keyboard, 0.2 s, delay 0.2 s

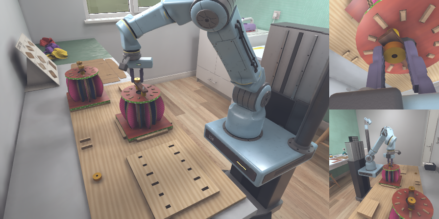R -125 326 761, 0 100 0, 100 0 0, 24. Base. Camera 540, 0 53 85, 100 0 0

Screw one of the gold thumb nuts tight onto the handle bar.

> d3 w4 e25 x4
